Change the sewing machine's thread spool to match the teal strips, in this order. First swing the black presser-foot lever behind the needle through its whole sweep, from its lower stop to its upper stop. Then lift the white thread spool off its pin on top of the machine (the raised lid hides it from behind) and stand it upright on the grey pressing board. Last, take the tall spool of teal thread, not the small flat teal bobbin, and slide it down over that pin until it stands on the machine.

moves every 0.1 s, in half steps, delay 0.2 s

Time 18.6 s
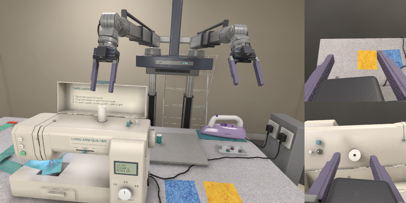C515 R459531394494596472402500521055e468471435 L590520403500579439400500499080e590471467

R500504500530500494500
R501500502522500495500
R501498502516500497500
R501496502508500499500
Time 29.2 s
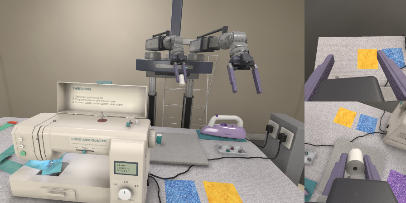C515 R542532468510583445402500482029e528480526 L591530403500579439400500499080e590480467

R500552500e500546500 L498552501e500546500
R498552501e500546500 L501552502e502546499
R498552501e500546500 L501552502e502546499
R498550501e500546500 L500550500e500546500
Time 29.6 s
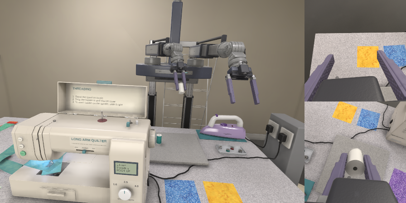C515 R542543468510583445402500482029e528490526 L590541403500580440400500499080e590490466

R500554500e501546497 L498554501e499546498
R500554500e501546497 L498554501e500546496
R500550500e500546500 L500550500e500546500
R499550503e499546503 L500550500e500546500
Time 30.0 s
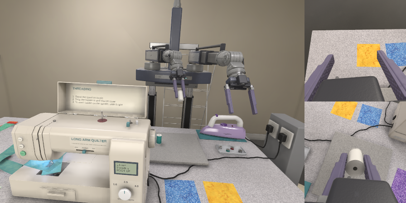C515 R542554468510583445402500482029e528500526 L590552403500580440400500499080e590500466

R499552503e500546500 L501550502e500546500
R500552500e500546500 L501552502e499546498
R500552500e501546497 L500552500e499546498
R500554500e500546500 L498554501e499546498
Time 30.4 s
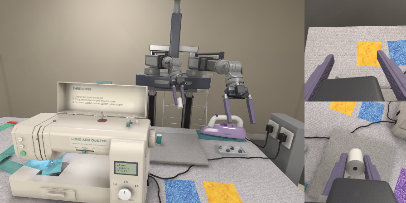C515 R542563468510583445402500482029e528510526 L591561403500580440400500499080e590510466

R499554503e500546500 L498554501e499546498
R498554501e500546500 L498552501e499546498
R498552501e500546500 L500552500e500546500
R500552500e500546500 L501552502e500546500
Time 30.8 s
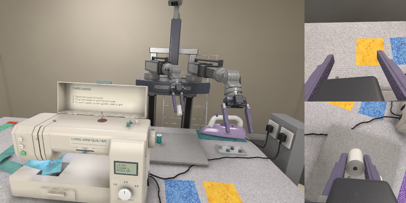C515 R542573468510583445402500482029e528520526 L590571403500580440400500499080e590520466

R501550502e501546502 L501550502e500546500
R501552502e500546500 L500552500e500546500
R500554500e499546498 L500552500e501546497
R500552500e499546498 L500552500e499546498
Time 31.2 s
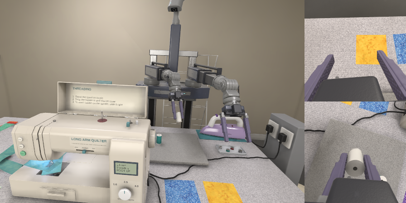C515 R542582468510583445402500482029e528530526 L591581403500580440400500499080e590530466

R498550501e500546500 L498550501e500546500
R498550501e500546500 L498550501e500546500
R500552500e499546498 L498552501e499546498
R500550500e500546500 L500550500e500546500
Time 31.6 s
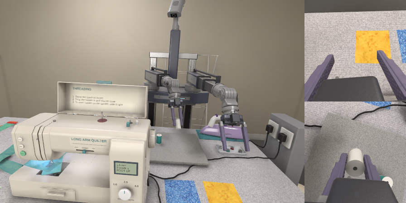C515 R542592468510583445402500482029e528540526 L590591403500580440400500499080e590540466

R501548502e501546502 L500548500e500546500
R498544501e500546504 L501544502e502546504
R500536500e499544507 L501536502e500544506
R500528500e500532504 L500528500e500532504
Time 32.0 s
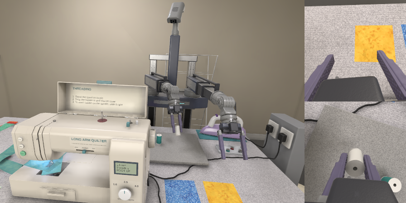C515 R542602468510582444402500482029e528550526 L591600403500579439400500499080e590550467

R501518502e501520502 L498518501e500520500
R498510501e498512501 L498510501e500512500
hold
hold
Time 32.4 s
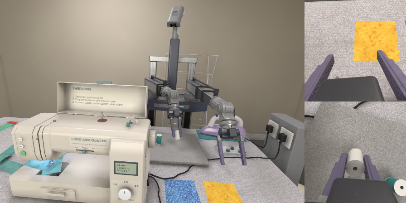C515 R542607468510582444402500482029e528556527 L590605403500579438400500499080e590556467

hold
R501496502
R501494502 L500494500
R500492500 L500492500
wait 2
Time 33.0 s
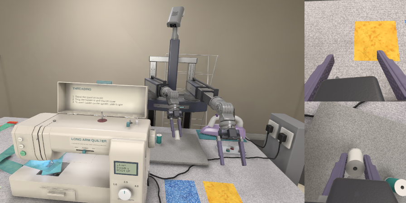C515 R542607468510582444402500482029e528555527 L590605403500579438400500499080e590555467

hold
R498508510507500501500
R494518518517500504500
R490528528526500504500
R488532533533500506500
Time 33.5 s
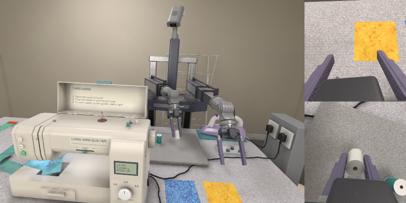C515 R541607469510584447402500482029e528555526 L591604403500579438400500499080e590555467

R489532535537500506500
R490528533537500506500
R491522525538500508500
R494516516535500507500
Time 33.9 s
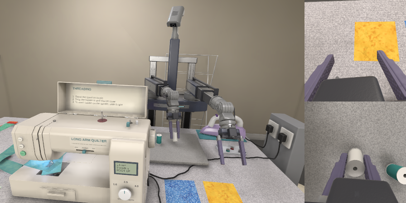C515 R539614475506594467402500482029e529555519 L591604403500579438400500499080e590555467

R498510505533500506500
R499504498528500505500
R501502497521500504500
R499500498512500503500
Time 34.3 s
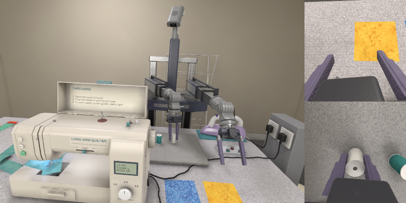C515 R538617478502600491402500482029e531555506 L591604403500579438400500499080e590555467

R500498500504500500500
R500500500502500499526
R500500500500500500500
hold
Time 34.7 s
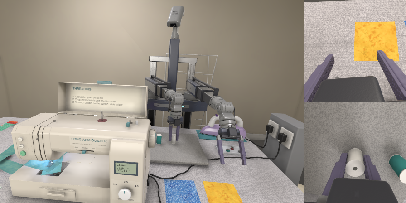C515 R538617478500600500402500482029e532555502 L591604403500579438400500499080e590555467

hold
R500498500
hold
hold
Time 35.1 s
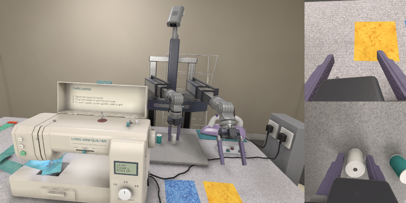C515 R538618478500600500402500482049e532555502 L591604403500579438400500499080e590555467

hold
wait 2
R504498483
R502498464
R488498451
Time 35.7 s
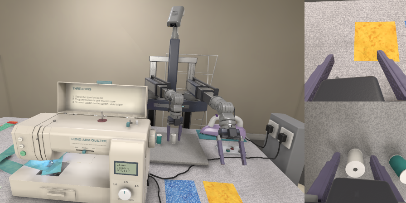C515 R538618477500600500402500482055e532555501 L591604403500579438400500499080e590555467

R467498449
R444498461
R428498478
R423498498
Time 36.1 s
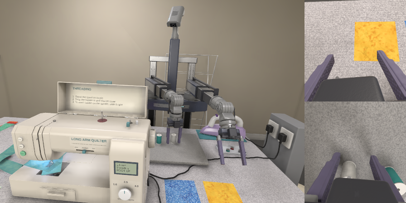C515 R533618467500600500402500482055e528555491 L591604403500579438400500499080e590555467

R427498511
R450498530
R473498544
R488498544
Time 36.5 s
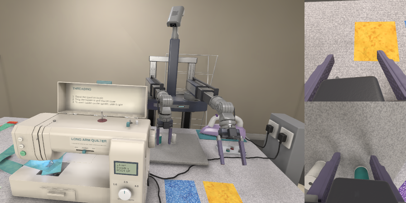C515 R520618467500600500402500482055e516555493 L590604403500579438400500499080e590555467

R492498534
R496498517
hold
R501498502
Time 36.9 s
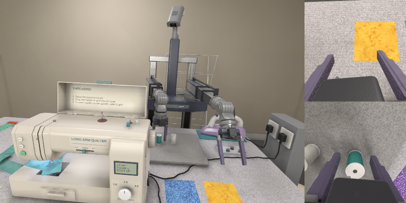C515 R517618475500600500402500482055e514555500 L590604403500579438400500499080e590555467

hold
hold
hold
R500498500500500500470
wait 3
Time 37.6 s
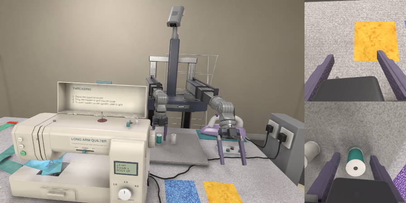C515 R517618475500600500402500482054e515555500 L590604403500579438400500499080e590555467

hold
hold
hold
hold
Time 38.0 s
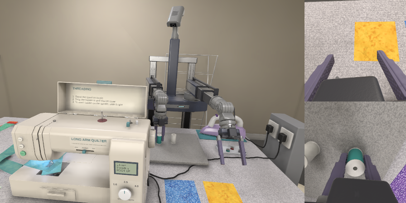C515 R517618475500600500402500482029e515555500 L591604403500579438400500499080e590555467

R498498501496500500496
R499498503488500498500
R500496504479500496500
R499492503469500494500
R502486495465500493500
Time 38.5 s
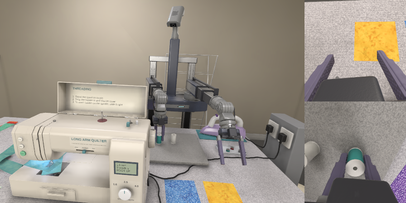C515 R517617476501600492402500482029e514555506 L590604403500579438400500499080e590555467

R503480481463500494500
R506474463463500494500
R509468449462500492500
R511464439462500492500
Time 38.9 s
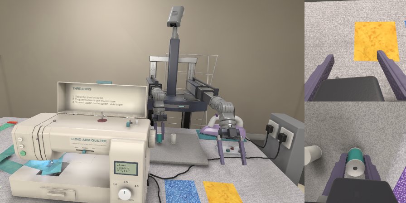C515 R518614472506594467402500482029e512555517 L591604403500579438400500499080e590555467

R511460434463500494500
R510460441467500494500
R509468459476500495500
R504480479486500497500
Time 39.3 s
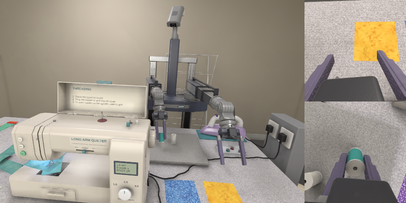C515 R520607459510583444402500482029e512555519 L591604403500579438400500499080e590555467

hold
hold
hold
R500496500 L501496502
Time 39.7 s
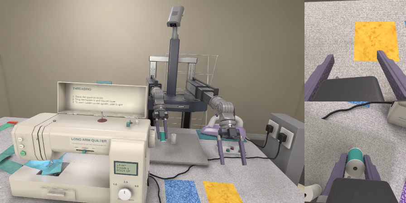C515 R520604456511579439402500482029e512555519 L590604403500579438400500499080e590555467

R500492500 L501490502
R500484500e500486500 L500484500e500486500
R501476502e500478500 L500476500e500478500
R501468502e500470500 L498468501e500470500
R498460501e500462500 L498460501e500462500
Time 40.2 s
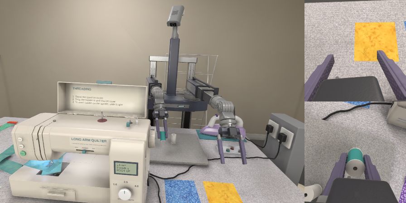C515 R521602456511579439402500482029e512552519 L591602403500579438400500499080e590552467

R498454501e498458501 L500454500e501458502
R500448500e499454503 L500448500e502454504
R500442500e499454507 L501442502e501454508
R500440500e499454507 L499440503e499454509
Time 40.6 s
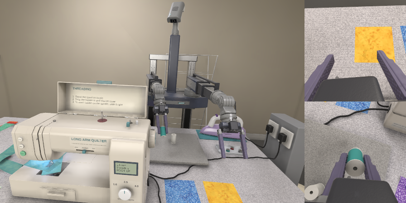C515 R520594456511579439402500482029e512544519 L591594403500579438400500499080e590544467

R499442503e498454505 L501442502e500454504
R501444502e499454503 L500444500e501454502
R500442500e499454503 L500442500e501454502
R500444500e498454501 L500444500e499454503
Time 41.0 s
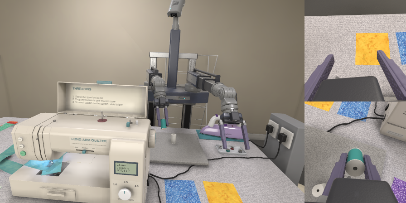C515 R520584456511578438402500482029e511534520 L591584403500578437400500499080e590534468

R498446501e498454501 L500446500e500454500
R500446500e500454500 L500446500e500454500
R500444500e500454500 L498444501e501454502
R501444502e499454503 L498444501e499454503
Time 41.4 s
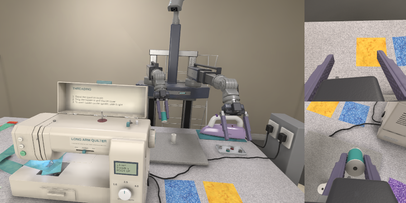C515 R520574456511578438402500482029e511524520 L591574403500578437400500499080e590524468

R499444503e499454503 L500442500e499454503
R500444500e499454503 L501442502e501454502
R500444500e499454503 L501444502e501454502
R500442500e499454503 L500444500e501454502
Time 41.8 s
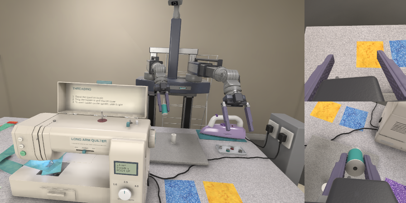C515 R520563456511578438402500482029e511514520 L591563403500577437400500499080e590514468

R498446501e500454500 L500446500e499454498
R500446500e500454500 L500446500e500454500
R500446500e500454500 L498446501e500454500
R501446502e501454502 L498446501e501454502
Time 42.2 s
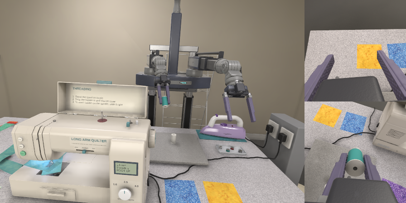C515 R520554456511578438402500482029e511504520 L591554403500578437400500499080e590504468

R499444503e499454503 L499444503e499454503
R499444503e499454503 L501444502e501454502
R500444500e499454503 L500444500e501454502
R500444500e500454500 L500444500e501454502
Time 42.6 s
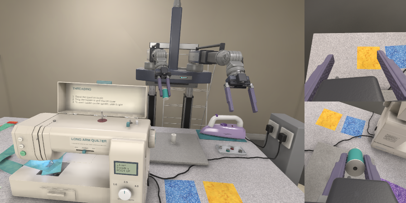C515 R520543456511578438402500482029e511493520 L590544403500578437400500499080e590493468

R500444500e500454500 L500444500e501454502
R500444500e499454503 L500444500e501454502
R500446500e500454500 L500444500e501454502
R500444500e499454503 L501444502e501454502
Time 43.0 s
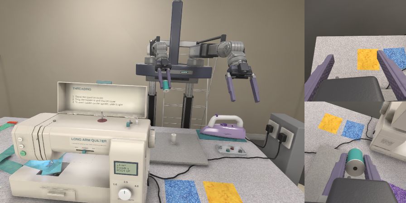C515 R521533456511578438402500482029e511484520 L591534403500578437400500499080e590484468

R499444503e499454503 L499444503e501454502
R499448503e500454500 L498448501e500454500
R501454502e500454496 L498454501e500454494
R500462500e501458493 L500462500e501458493
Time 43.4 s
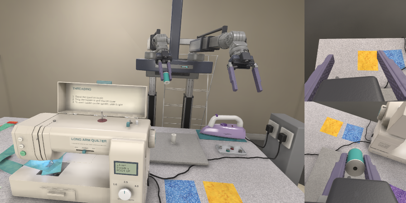C515 R520524456511578438402500482029e511474520 L591524403500578437400500499080e590474468

R500472500e500472496 L500472500e501472497
R498482501e499484498 L501482502e500484500
hold
hold
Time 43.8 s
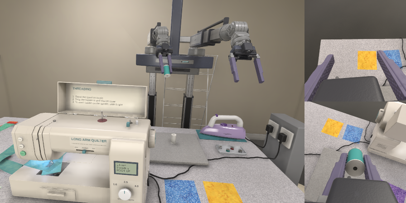C515 R521517456511579440402500482029e512467519 L591517403500579438400500499080e590467467

hold
hold
R484494483497502499500
R466492465496506500500
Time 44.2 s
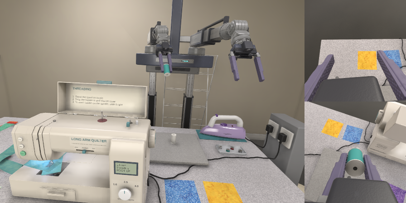C515 R520516456511579439402500482029e512467519 L591516403500579438400500499080e590467467

R444488444494510500500
R429486430491514499500
R424484423491514499500
R425486425491514499500
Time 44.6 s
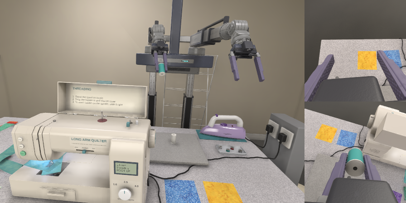C515 R510515445507576435401500488029e505467511 L591516403500579438400500499080e590467467

R424486423494516500500
R422490424494516500500
R425492425496514500500
R423494426497514499500
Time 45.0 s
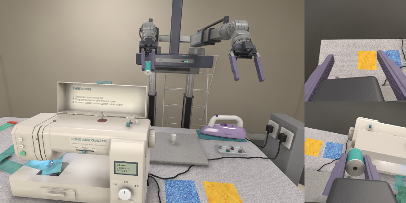C515 R494513429501573431400500499029e496467497 L591516403500579438400500499080e590467467

R423496426498514501500
R423496426498514501500
R422498424500516500500
R426502427504516500500
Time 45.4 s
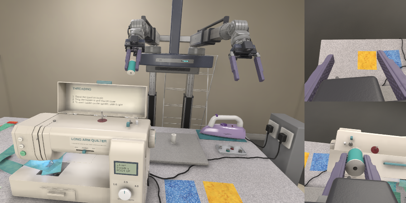C515 R478512413494572431400500509029e486467482 L591516403500579438400500499080e590467467

R430514432513514499500
R437528438520512496500
R452536453528508495500
R469540472534506494500
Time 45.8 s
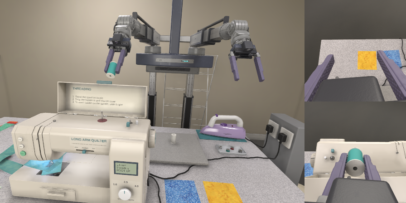C515 R463515399488577438402500519029e476467462 L591516403500579438400500499080e590467467

R486540487536504493500
R496534495536502493500
R500530500536500493500
R501526502537500491500
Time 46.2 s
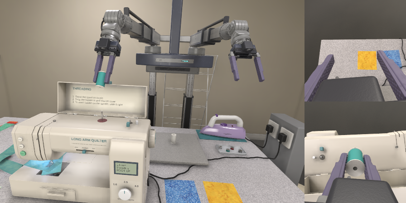C515 R459524394491591459402500522029e470467445 L590516403500579438400500499080e590467467

R501520502537500491500
R500514500535500492500
R500508500532500493500
R501504502528500495500
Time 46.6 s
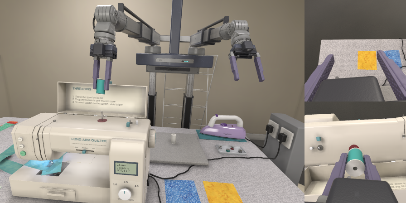C515 R459529394496599483402500522029e467467429 L590516403500579438400500499080e590467467

R501500502522500495500
R501498502514500496500
hold
R501496502502500499500
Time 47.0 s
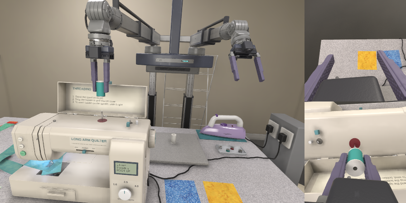C515 R459530394500600500402500522029e465467419 L590516403500579438400500499080e590467467

R501496502
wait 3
R502496504
hold
hold
